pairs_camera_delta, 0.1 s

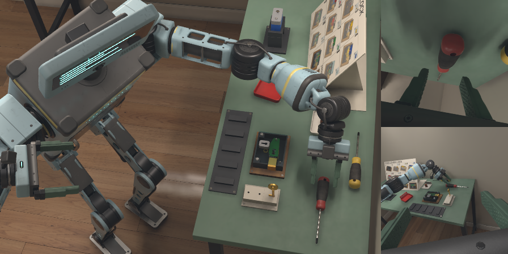R -271 91 1327, 96 -5 29, 22 78 -58, 110. L 375 151 1646, -7 96 25, 97 12 -20, 50. Base. Camera 2355, -9 -58 -81

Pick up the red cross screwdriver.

R: position x=+0 y=+0 z=+0 | L: position x=+0 y=+0 z=+0 rotation rx=+0.0 ry=+0.2 rz=+0.0 | base forward=+0 left=+0 turn_left=+0.0
